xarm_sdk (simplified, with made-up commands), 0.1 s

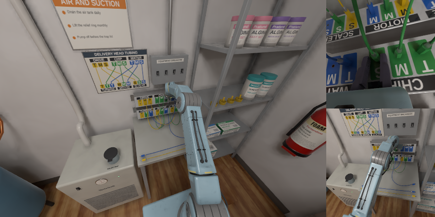R 824 -106 214, 53 1 -85, 0 100 1, 22. Camera 23 160 735, 77 -23 -59, -29 -96 0
arm.set_servo_cartesian([823.6, -106.4, 213.7, 179.4, 31.8, 179.7])
arm.set_gripper_position(265)

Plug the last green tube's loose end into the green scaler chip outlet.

arm.set_servo_cartesian([822.2, -107.2, 214.7, 179.4, 32.0, 179.8])
arm.set_gripper_position(334)
